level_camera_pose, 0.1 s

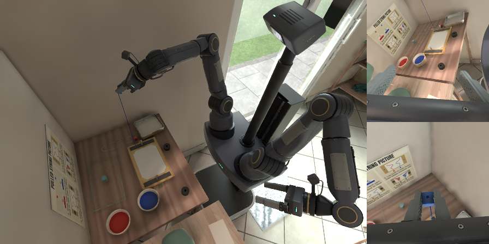R -261 536 625, -78 63 6, 8 0 100, 19. L 298 678 243, -80 44 41, 60 51 62, 110. Base. Camera 1891, 1 77 64, 100 -2 0
R435634406422563506508500600019 L574669311420544541560551562110 B500500500

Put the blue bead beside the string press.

R435635405422563506508500600000
